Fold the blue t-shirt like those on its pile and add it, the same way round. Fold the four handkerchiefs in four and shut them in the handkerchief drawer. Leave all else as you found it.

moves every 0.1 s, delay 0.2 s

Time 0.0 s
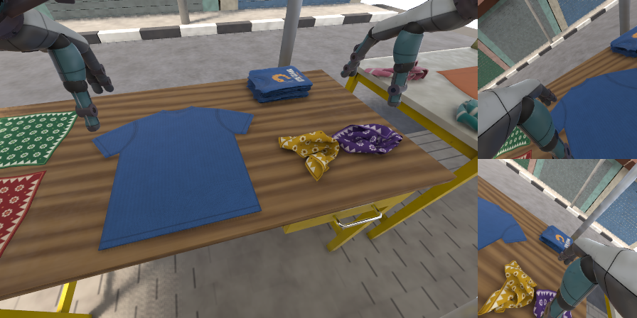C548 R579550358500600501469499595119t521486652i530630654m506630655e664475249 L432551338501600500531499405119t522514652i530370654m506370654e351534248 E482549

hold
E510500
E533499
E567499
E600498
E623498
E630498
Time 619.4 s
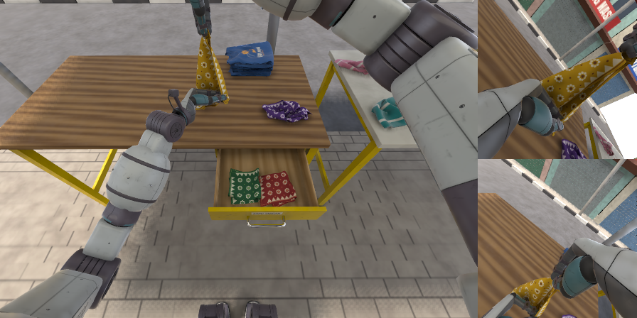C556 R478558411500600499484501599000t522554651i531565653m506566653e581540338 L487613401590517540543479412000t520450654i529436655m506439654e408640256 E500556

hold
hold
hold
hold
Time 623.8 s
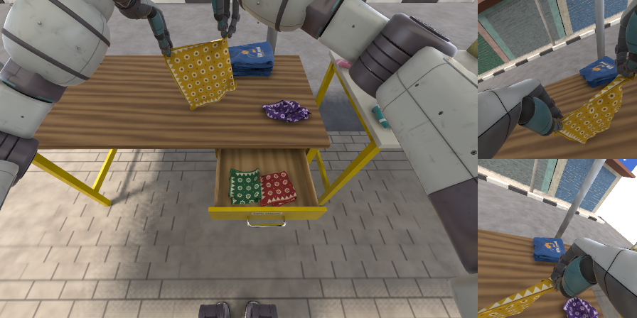C556 R492568432489599506546499589000t522554651i531565653m506566653e575544338 L443578420514599502516500401000t520449654i529436655m506440654e380574307 E500556

L498488506499501507500
hold
hold
hold
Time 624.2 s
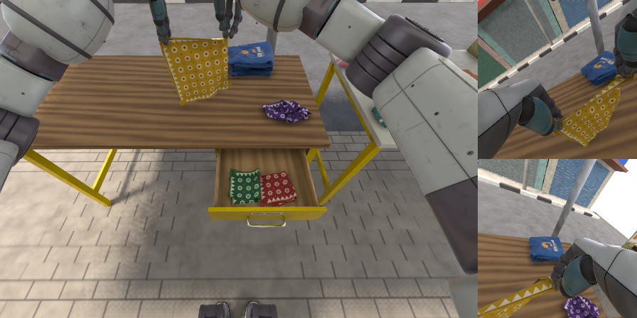C556 R493569434488599507552500586000t522554651i531565653m506566653e574545338 L443571424501600499512499401000t520449654i529436655m506440654e383565314 E500556

hold
hold
hold
R503500501
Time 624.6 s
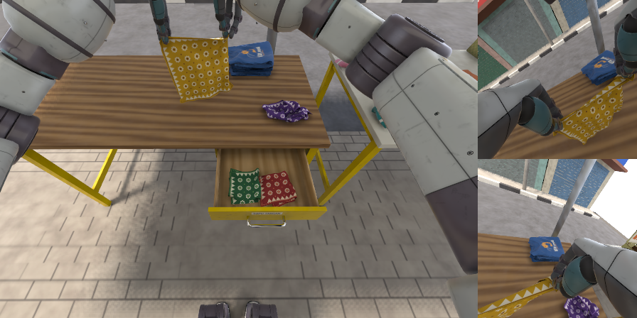C556 R493569434488599507552500586000t522554651i531565653m506566653e574545339 L443570424501600500512500401000t520449654i529436655m506440654e384565314 E500556

hold
hold
hold
hold
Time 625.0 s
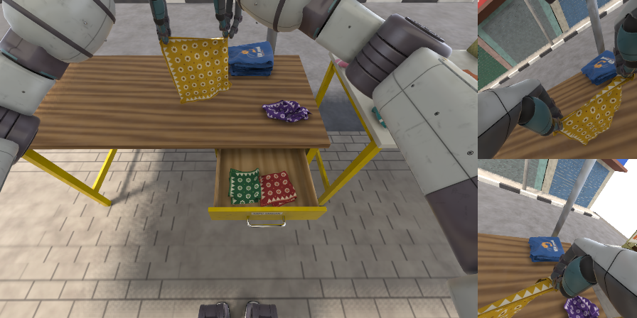C556 R493569434488599507552500586000t522554651i531565653m506566653e574545338 L443570424501600500512500401000t520449654i529436655m506440654e384565314 E500556

hold
hold
hold
hold
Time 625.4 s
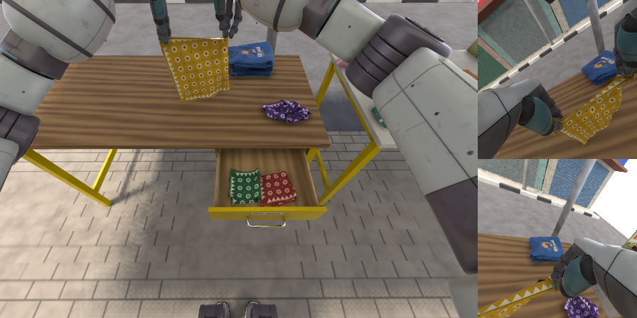C556 R493569434488599507552500586000t522554651i531565653m506566653e574545338 L443570424501600500512500401000t520449654i529436655m506440654e384565314 E500556

hold
hold
hold
hold
